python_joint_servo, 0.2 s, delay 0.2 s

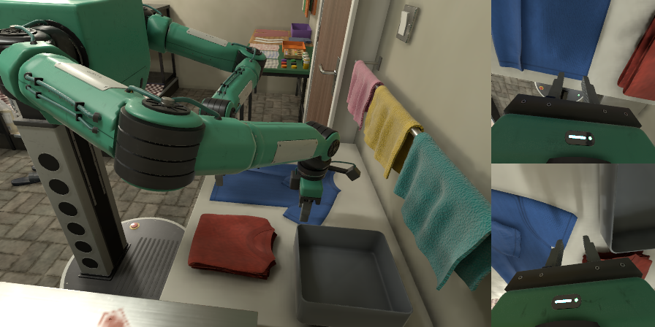R joints 87 36 -106 85 -89 71 -130, 650 -204 62, -1 4 -100, -1 -100 -4, 40. L joints 75 4 -96 103 74 -91 100, 415 -95 66, 1 8 -100, 0 -100 -8, 36. Torso joints 629. Base. Camera 547 -779 571, -7 83 -55, 99 10 3
right.servo_j([1.523, 0.621, -1.854, 1.486, -1.554, 1.231, -2.273])
right.gripper.move(0.040)
left.servo_j([1.305, 0.067, -1.673, 1.793, 1.289, -1.591, 1.751])
left.gripper.move(0.036)
torso.move(0.629)
base.move(0.000, 0.000, 0.000)

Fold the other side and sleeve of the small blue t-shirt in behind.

right.servo_j([1.477, 0.588, -1.859, 1.423, -1.569, 1.195, -2.295])
left.servo_j([1.263, 0.011, -1.704, 1.724, 1.248, -1.561, 1.751])
